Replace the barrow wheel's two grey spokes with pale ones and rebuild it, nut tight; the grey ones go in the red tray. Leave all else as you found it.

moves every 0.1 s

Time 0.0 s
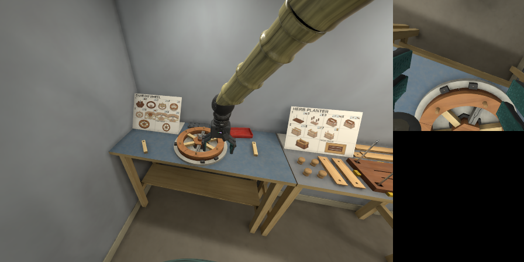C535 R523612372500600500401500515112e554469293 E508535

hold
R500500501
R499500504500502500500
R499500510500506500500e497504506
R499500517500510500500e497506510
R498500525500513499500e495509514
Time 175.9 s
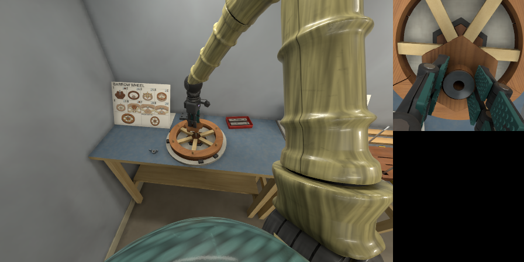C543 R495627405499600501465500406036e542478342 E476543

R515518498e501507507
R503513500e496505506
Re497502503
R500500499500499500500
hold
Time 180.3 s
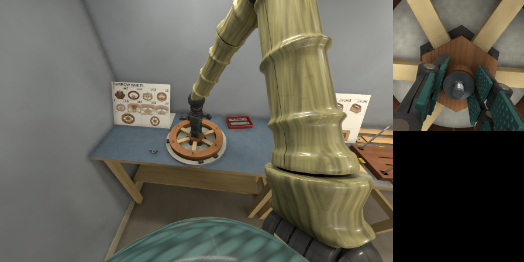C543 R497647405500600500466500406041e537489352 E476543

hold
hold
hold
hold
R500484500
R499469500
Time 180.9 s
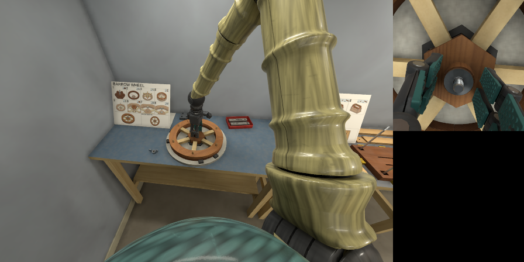C543 R497643405500600500466500406052e538487350 E476543

R497460498500499500500
R490461495500498500484
R472471490500497500500
R454484483500496499500
R443494478499495499500
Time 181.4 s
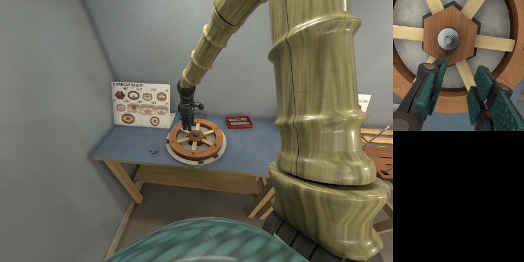C543 R483628399500600501471501404036e535478341 E476543

R440498477499495500500
R441501477500495501500
R440503477500495501500
R439506477500495500500
R440510477500495500500
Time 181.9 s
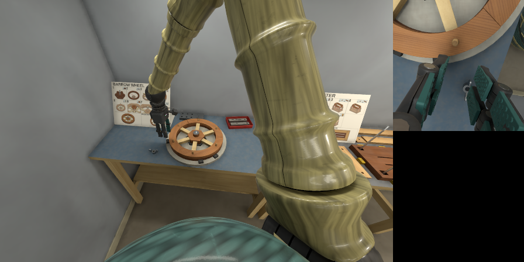C543 R450629387501600500480500402036e513480337 E476543

R445519479500495501500
R454527483500495501500
R471531489500496501500
R488528496
R498517499
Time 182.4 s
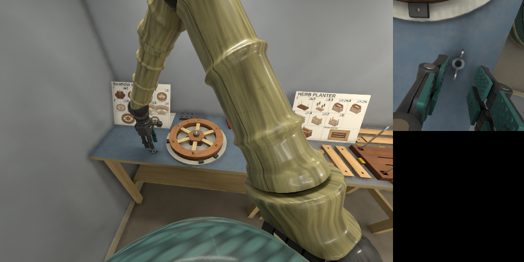C543 R433643380501600500487500401036e495490339 E476543

hold
hold
hold
R500510500500499500500
R500521500
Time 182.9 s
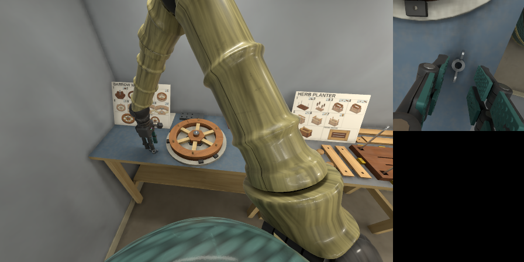C543 R433647381500600500488500401036e493491340 E476543

R499526500500499500500
R499523500
R500518499
R500513500
R500508500
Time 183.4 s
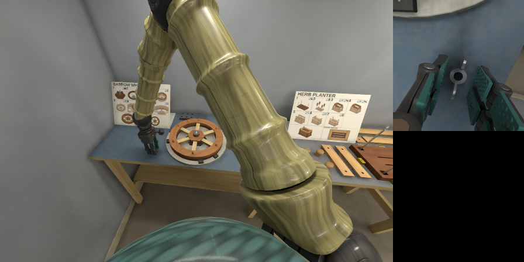C543 R433657381500600500488500401036e489498344 E476543

hold
hold
R500499499500500500464
hold
hold
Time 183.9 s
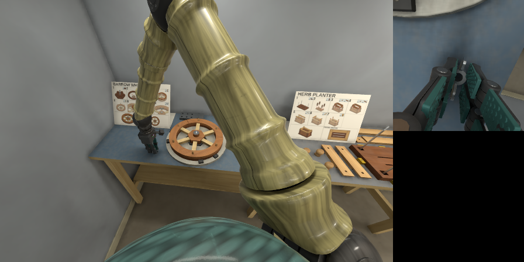C543 R433657380500600500488500401004e488499344 E476543

hold
hold
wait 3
R500489500
R500476500
R501459500500498500500
